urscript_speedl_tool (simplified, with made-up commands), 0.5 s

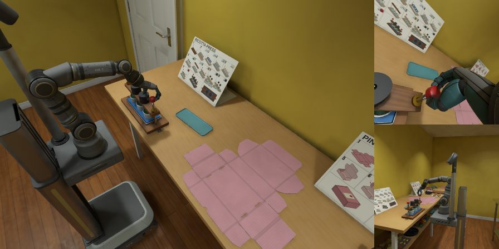R -178 693 884, 0 100 0, 100 0 9, 24, tips 12 21 104, 20 57 105, 6 59 105. Base. Camera 1780, 0 71 71, 100 0 0

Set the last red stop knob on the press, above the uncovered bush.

speedl(in_tool([0.002, -0.003, 0.023, 0.01, -0.01, 0.00]), a=5)
rq_move(227)
set_thumb([0.003, 0.000, 0.000])
set_index([0.000, 0.000, 0.000])
set_middle([0.000, 0.000, 0.000])
set_base([0.000, 0.000, 0.000])
